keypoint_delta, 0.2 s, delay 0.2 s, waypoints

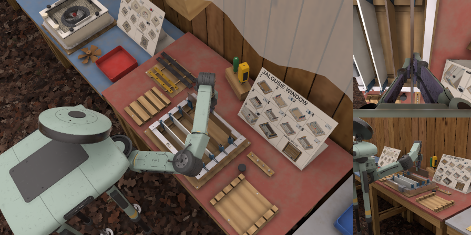R -15 1374 873, -1 100 -1, 77 1 64, 4. Base. Camera 1520, -11 85 52, 99 12 0

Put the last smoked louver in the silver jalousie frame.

R500510500503500503496499497 B500500500
